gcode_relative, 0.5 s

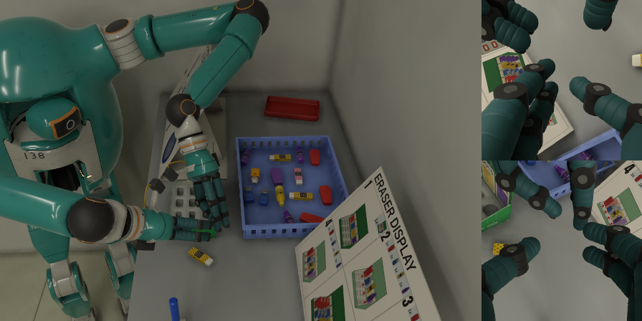R 530 220 172, -13 79 -60, 80 45 41, 37, tips 0 -28 145, 12 26 147, -12 26 146. L 514 272 160, 68 2 -73, -71 -22 -66, 10, tips 0 15 144, 12 -14 156, -12 -10 156. Base. Camera 1104 35 862, -68 34 -65, 43 90 2

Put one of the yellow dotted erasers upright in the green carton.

T1 G91 G1 X0.0 Y0.0 Z0.0 A0.0 B0.0 C0.0 S36.4
T2 G91 G1 X0.0 Y0.0 Z0.0 A0.0 B0.0 C0.0 S22.9
T2 M100 (thumb) 0.0 10.1 0.4
